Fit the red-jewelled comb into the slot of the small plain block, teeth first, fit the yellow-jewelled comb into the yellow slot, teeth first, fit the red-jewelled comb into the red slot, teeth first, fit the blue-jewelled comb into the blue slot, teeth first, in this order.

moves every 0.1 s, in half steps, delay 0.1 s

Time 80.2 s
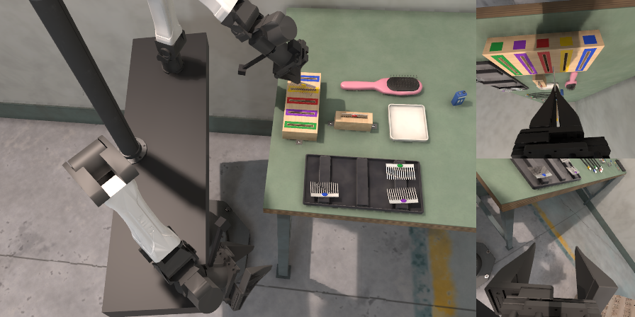C559 R490756333576561524554462425075 L520746456569572491508505600001

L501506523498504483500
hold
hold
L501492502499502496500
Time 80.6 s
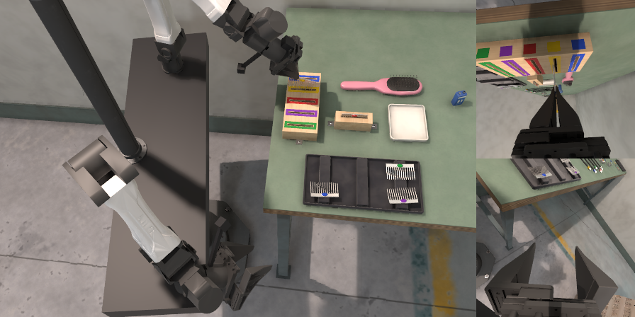C559 R490756333576561524554462425075 L520748459574567489510505599001

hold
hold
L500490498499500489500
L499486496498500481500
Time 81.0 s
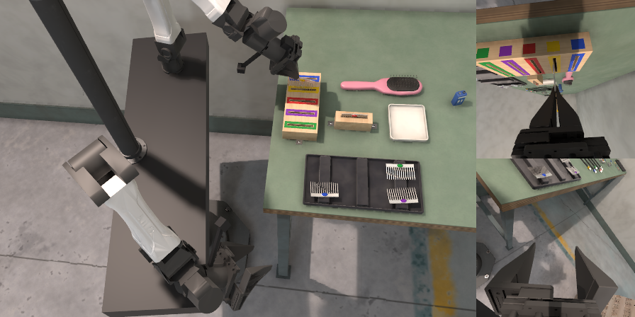C559 R490756333576561524554462425075 L519748459574566488511505599001

L502490499499500471500
L502500499498500465500
L502514500496500464500
L498522501497500468500
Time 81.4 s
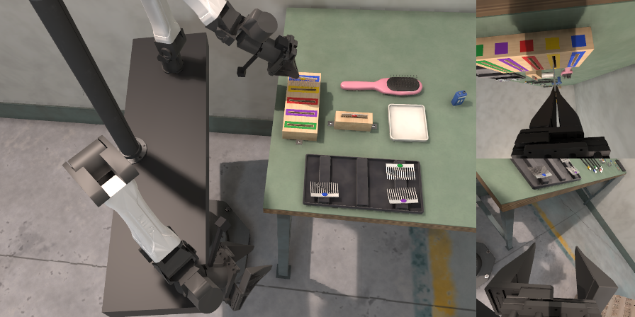C559 R490756333576561524554462424075 L520749459584553488511505599001

L500518502498500475500
L500516502500500482500
L497518503
L496520501
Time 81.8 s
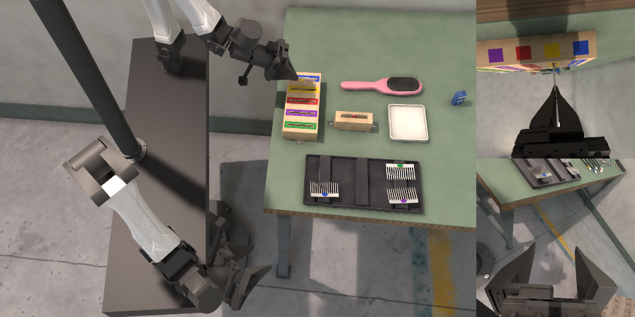C559 R490756333576561524554462425075 L520751459591539487512506599001

L496516501502500499500
hold
L498506501
hold
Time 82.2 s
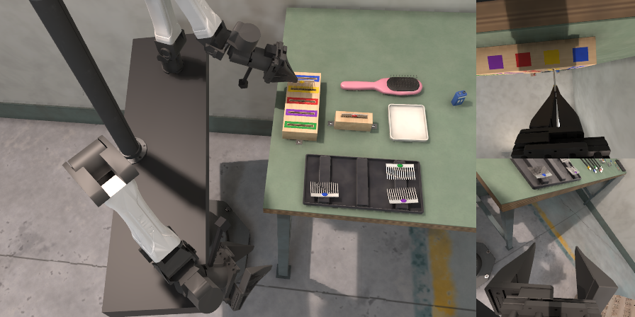C559 R490756333576561524554462425075 L520753459591538487512505599001

hold
L492498500500498500500
L490492500498494500500
L497484497497492503500
L503486497500492510500
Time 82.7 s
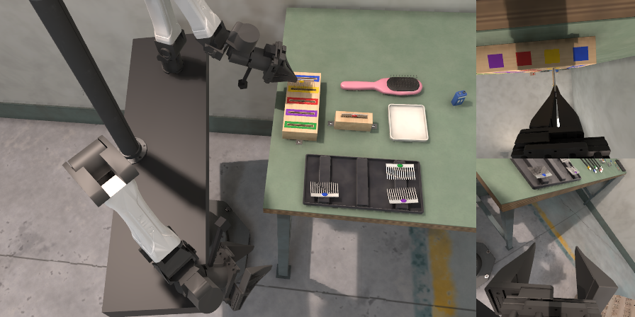C559 R490756333576561524554462425075 L519752459592538489509506599001

L508502500502494517500
L508518502501496521500
L508526502502498519500
L506534501501500515500
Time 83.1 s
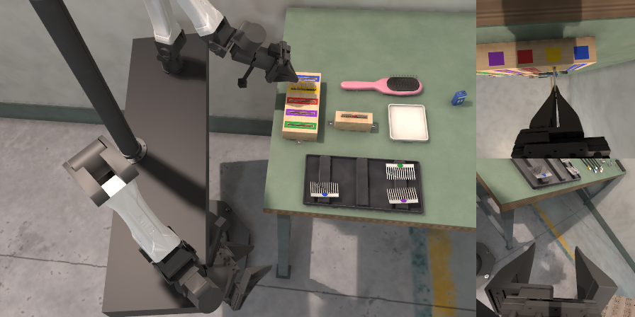C559 R490756333576561524554462424075 L520753459587548492506505600001

L501544502501500511500
L497548505502502507500
L495538505
hold
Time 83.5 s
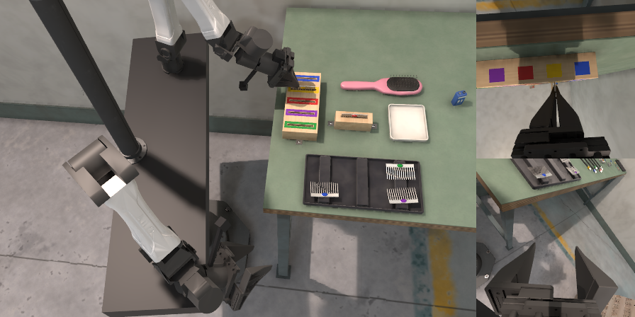C559 R490756333576561524554462425075 L521760459586551492507505600001

hold
hold
L491518504501500504521
hold
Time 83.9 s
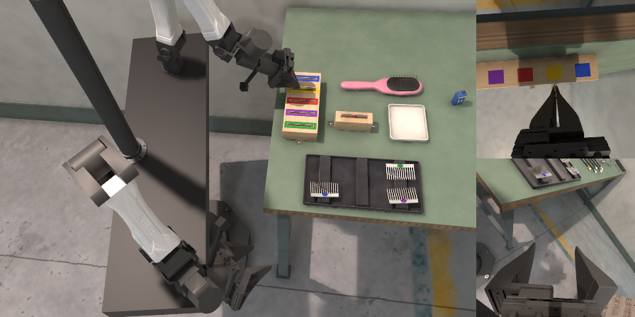C559 R490756333576561524554462425075 L521760459586550492507505600012

L493516504
hold
hold
hold
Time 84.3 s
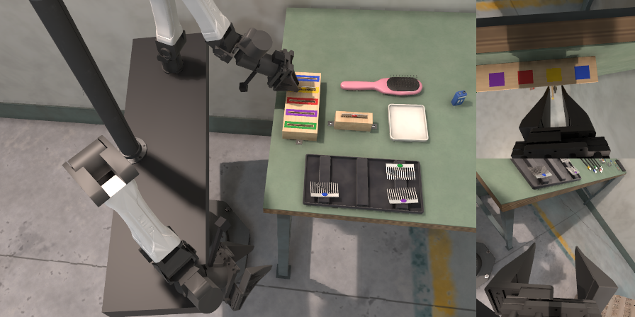C559 R490756333576561524554462425075 L521760460586551492506505600022

hold
L497470495498502500500
L499434489497502497500
L501422494497500505500
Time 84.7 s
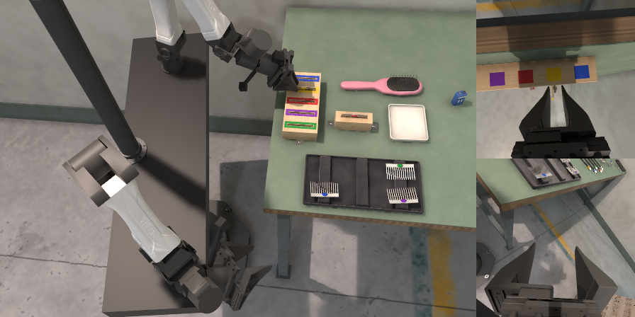C559 R490756333576561524554462425075 L519758459585552492507505600022

L506434499496498516500
L504466501499498531500
L500488502502498542500
L503494497502498542500
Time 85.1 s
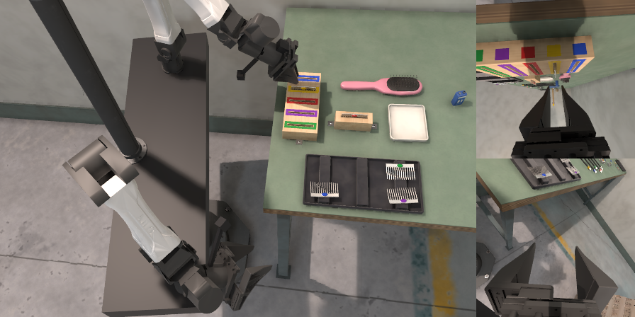C559 R490756333576561524554462424075 L519750459575566492506505600022

L516496485502500535500
L545500458502500519500
L576508432502500507500
L594516420502500499500
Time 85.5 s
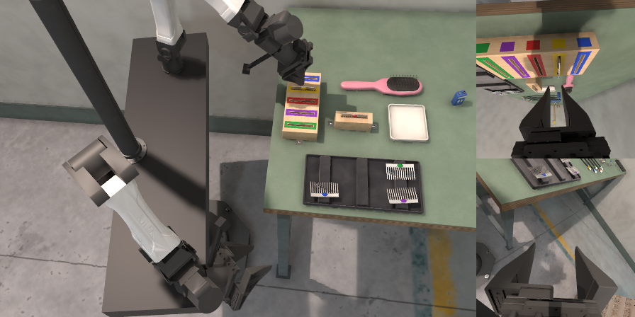C559 R490756333576561524554462425075 L527750453565576494505504600022

L593520416
L586520420500500498500
L583518423
L571518437500498498500
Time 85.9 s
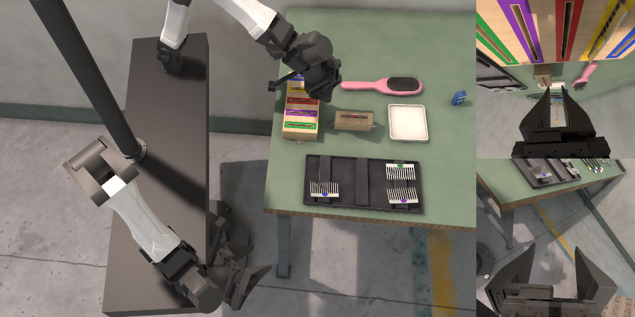C559 R490756333576561524554462425075 L543752439567574493506504600022

L553518453
L528516472502500500500
L512512486
hold
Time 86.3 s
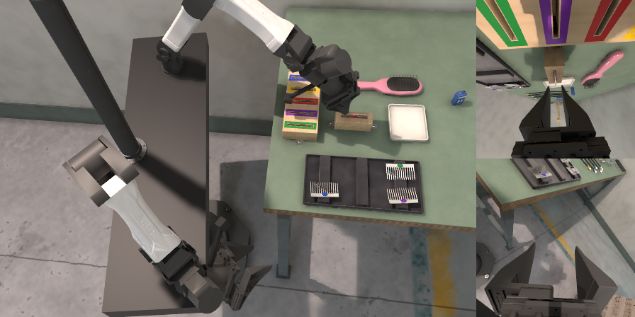C559 R490756333576561524554462425075 L550753433568573493506504600022

hold
L507530506501500502500
L511550513501502504500
L510556509
L506548510
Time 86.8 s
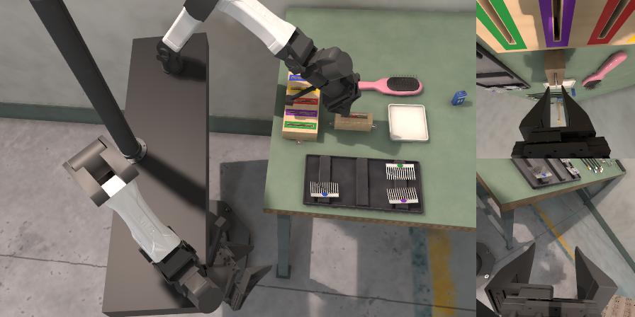C559 R490756333576561524554462424075 L552757433567574493506504600022

L504536509
hold
hold
hold
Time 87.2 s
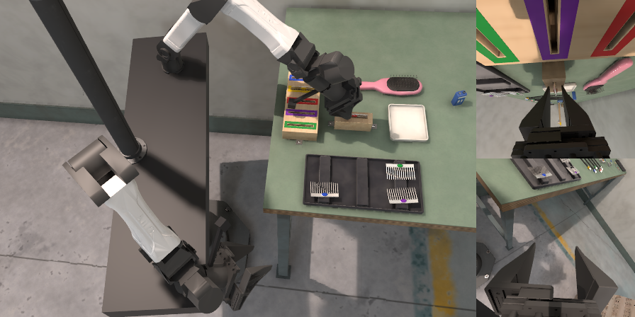C559 R490756333576561524554462425075 L553760434567573493506504600022

L497520505501500504478
hold
hold
hold
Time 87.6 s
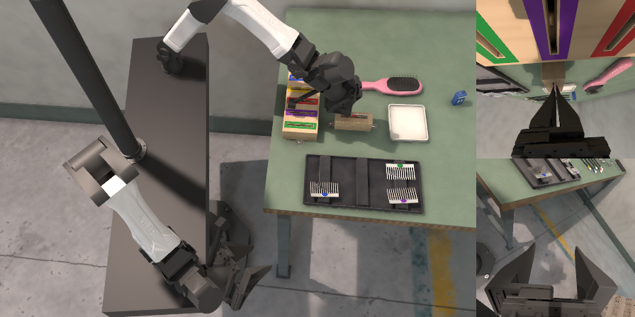C559 R490756333576561524554462425075 L553760434567573493506504600001

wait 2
L501474502500500500500
L506432501499500496500
L503404503497500495500
L495392503
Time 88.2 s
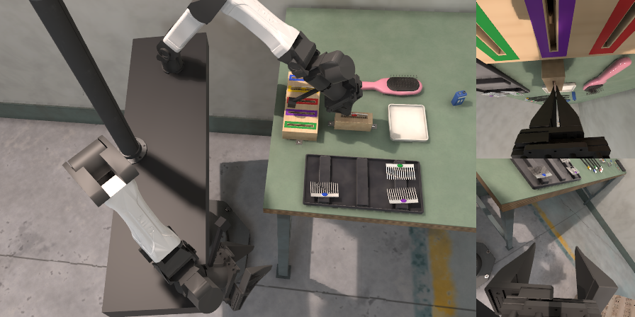C559 R490756333576561524554462425075 L553757434567574493506504600001

L467406510498502491500
L435430521500502490500
L410462529501504488500
L400486529499504485500
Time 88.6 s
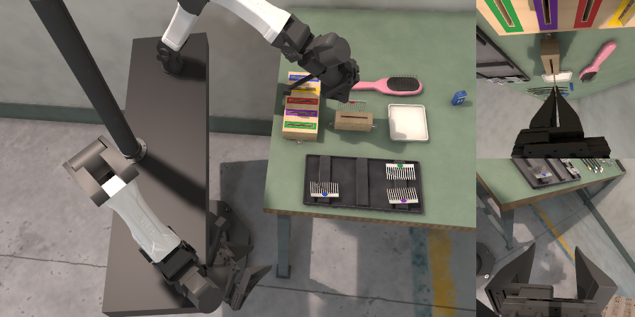C559 R490756333576561524554462425075 L546744436570571492507505600001

L397500534499506485500
L396504538500504484500
L406502539500504484500
L424504535499502485500
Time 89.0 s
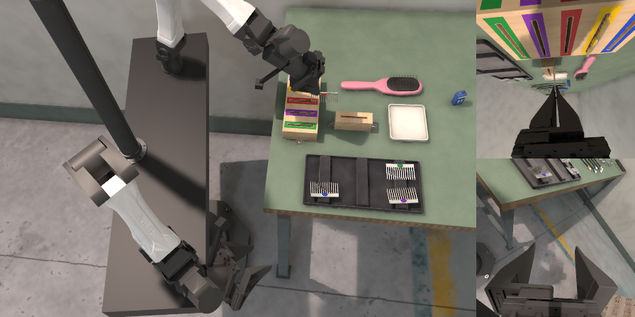C559 R490756333576561524554462425075 L527745443575565489510505599001

L453510534
L478516532499500494500
L493512521
L499504514499500498500
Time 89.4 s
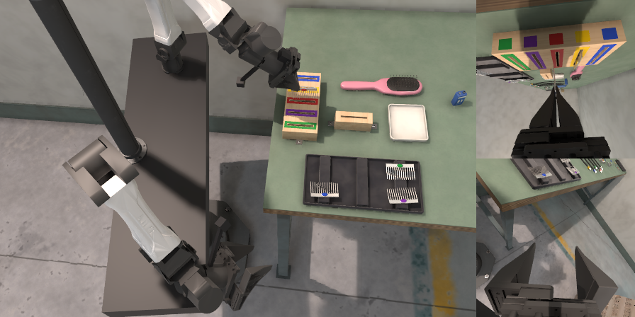C559 R490756333576561524554462424075 L519747448578561488511505599001

hold
hold
L502506499500498500500
L503520495503494503500
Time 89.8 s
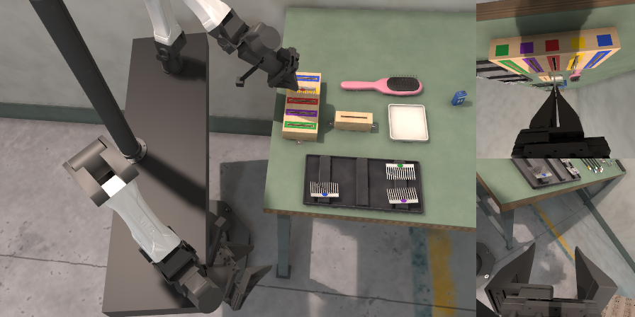C559 R490756333576561524554462425075 L519748449578562488511505599001

L500532498
L496532499503496503500
L497518497
hold
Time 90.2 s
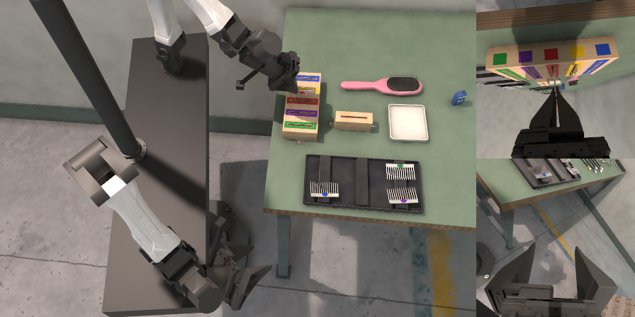C559 R490756333576561524554462424075 L518753449577564492508503600001

L498510500
hold
L496506499
L497492497498498500500
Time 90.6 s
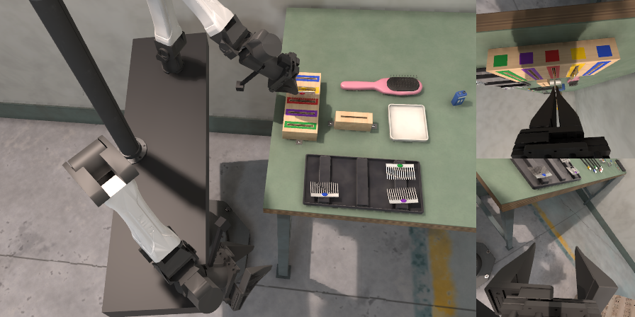C559 R490756333576561524554462425075 L518753449577564492508503600001

L499482498498494501500
L500490502500492508500
L507500504501492515500
L510508502502494517500
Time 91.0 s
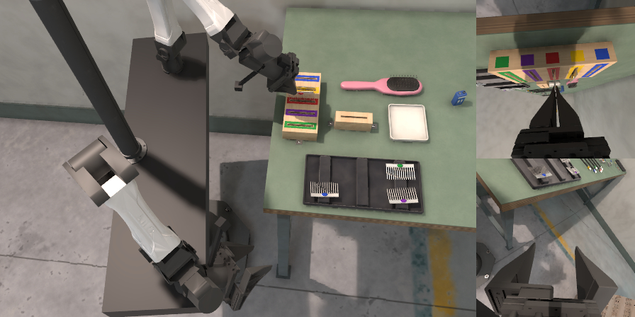C559 R490756333576561524554462425075 L517753449574567494505503600001

L508514500502496517500
L508520502501496515500
L506526501501498513500
L503538503
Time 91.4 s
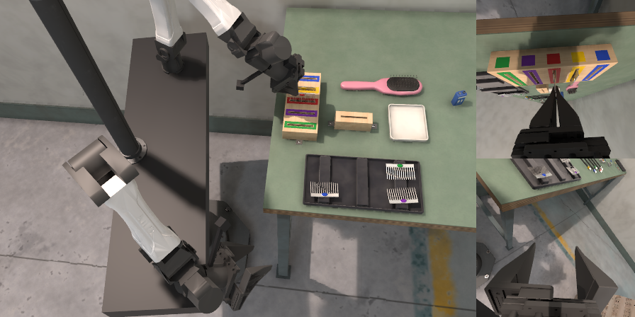C559 R490756333576561524554462425075 L518756450568574496503502600001

L499542504501502504500
L499534504
L497522505
hold
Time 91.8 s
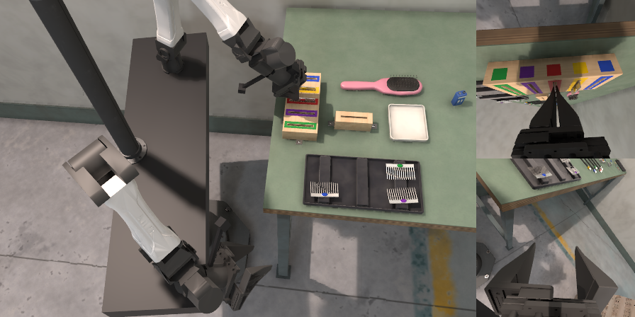C559 R490756333576561524554462425075 L519760449566575496504502600001

hold
L497518505501500502521
hold
hold
hold
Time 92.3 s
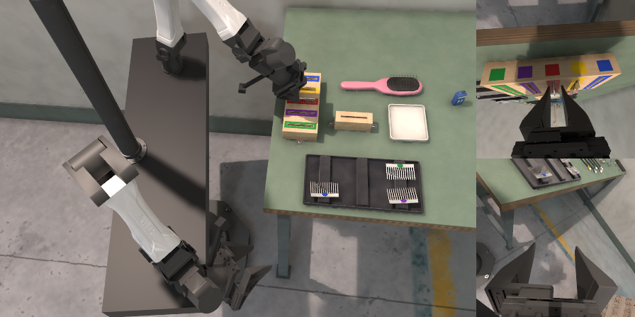C559 R490756333576561524554462425075 L519760450567574497504501600022

L493518502
hold
hold
R510492511485488501481 L491474494498502501500
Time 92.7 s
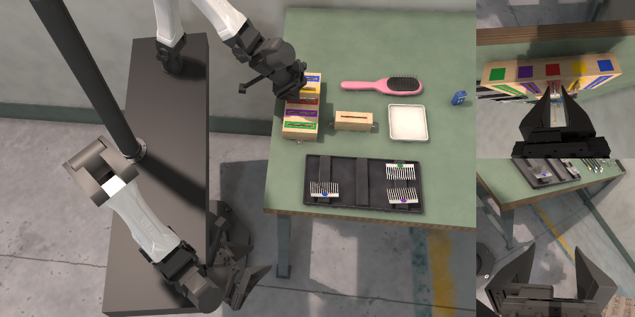C559 R490756333576561524554462425075 L519760450567574497504501600022

R521482524468474503500 L488434491494502499500
R530474538452460503500 L475416510496502499500
R537472544446454503500 L469414527497502497500
R535482550445450507500 L466428531
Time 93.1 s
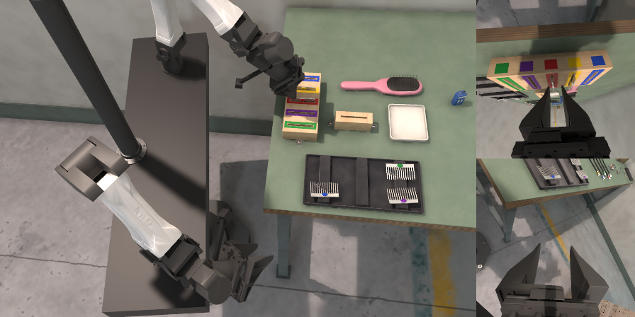C559 R494753339570567524566450444056 L515752452565576496504501600022

R534490554444448511500 L470444530499500498500
R534492554444448509500 L476472523
R535492552443446507500
R535492552444446503500
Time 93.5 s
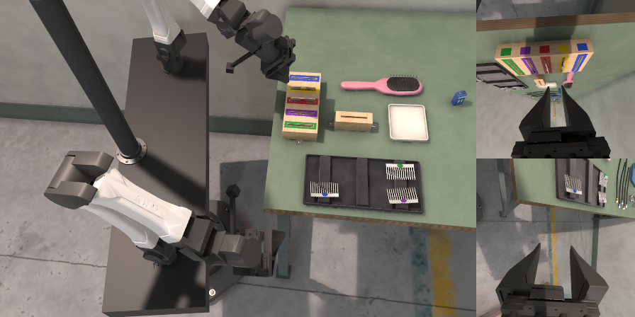C559 R500752348559578520581442487056 L511743455567574495504503600022

R537494552442446500500
R537498552443444498500
R537500552443444496500
R537502552445444497500
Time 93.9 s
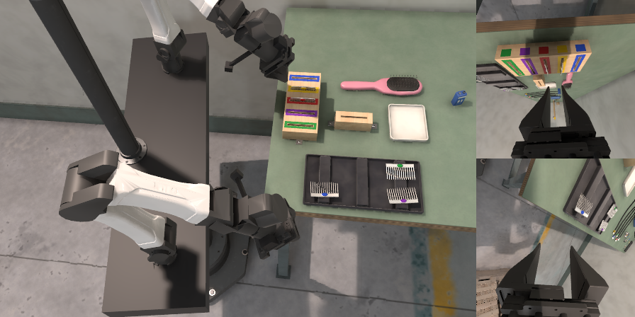C559 R506751358554584510576446536056 L511743456567574495504503600022

R538506555446444495500
R540508555446444493500
R542512556445444491500
R544514556445444489500
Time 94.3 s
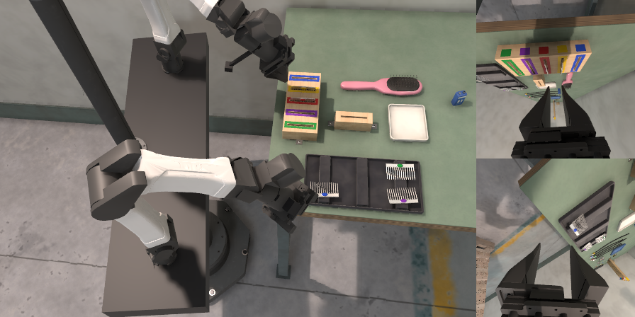C559 R512752367555584501555464575056 L511743456567574495504503600022

R544516556445446489500
R540518553448448487500
R539520553451452488500
R534516545459460490500
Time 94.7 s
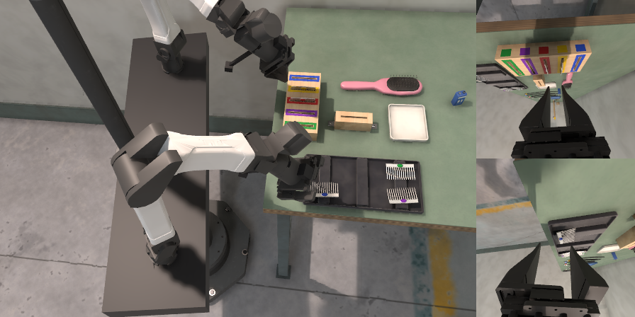C559 R519756377562578493523491597056 L511743456567574495504503600022

R528512536469468490500
R519506521481480493500
hold
hold
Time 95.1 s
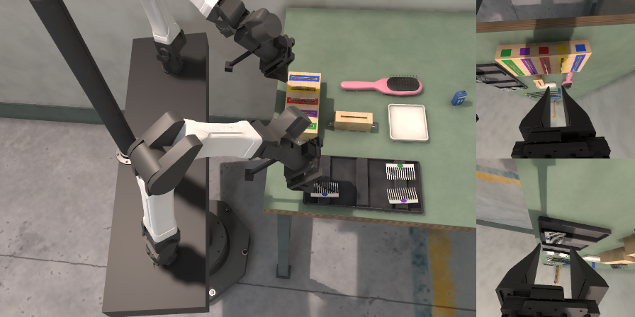C559 R523758382566575491505507600056 L511743456567574495504503600022

hold
R508522494501502502500
R508542483503502505500
R506550483505502505500
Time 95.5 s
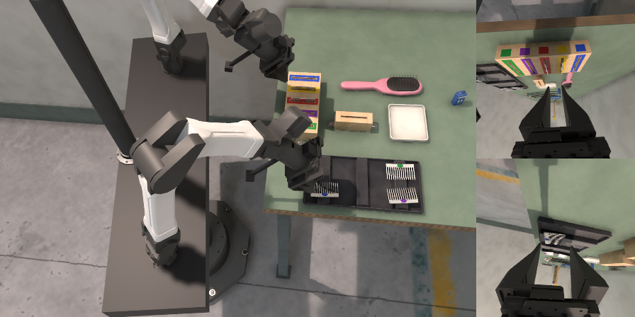C559 R524761381565575491506507600056 L511743456567574495504503600022

R502546484
R501540488
R499536494
hold
